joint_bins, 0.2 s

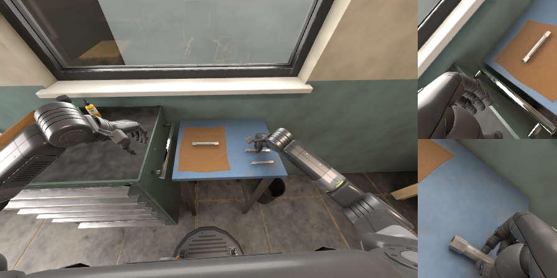R joints 27 45 -37 105 26 -71 45, 491 -273 17, 0 0 -100, 100 -10 0, 2, tips 15 34 124, 16 59 125, 6 44 72, -10 40 63, -21 39 58. L joints 42 61 -30 133 61 -85 35, 391 231 207, 0 0 -100, -94 33 0, 40, tips 15 -19 124, 21 -74 125, 4 -74 125, -12 -75 122, -27 -77 109. Torso joints 362. Base. Head -3 49. Camera 72 -4 599, 65 -3 -76, -5 -100 0

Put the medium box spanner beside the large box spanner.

136 129 124 135 132 118 132 0 128 129 128 128 128 128 128 128 126 128 128 126 128 128 126 128 128 128 128 128 128 128 105 128 128 128 128 128 128 128 128 128 128 128 128 128 128 128 128 128 128 128 128 128
